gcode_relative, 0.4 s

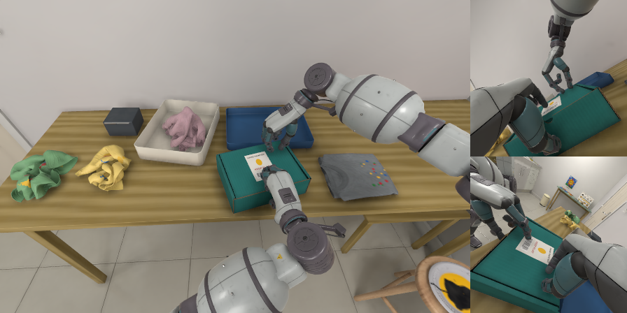R 756 -195 901, 1 0 -100, -13 99 0, 5, tips 21 39 154, 24 75 155, 9 55 93. L 606 -147 875, 63 14 -76, -74 -17 -65, 50, tips 21 -10 153, 21 -106 155, 9 -54 93. Base. Head -5 46. Camera 197 -6 1436, 70 -6 -71, -8 -100 0

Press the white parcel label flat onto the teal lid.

T1 G91 G1 X0.0 Y0.0 Z0.0 A0.0 B0.0 C0.0 S11.6
T1 M100 (index) -0.3 1.4 0.5
T2 G91 G1 X-0.8 Y-0.1 Z-11.0 A0.0 B0.0 C0.0 S50.0
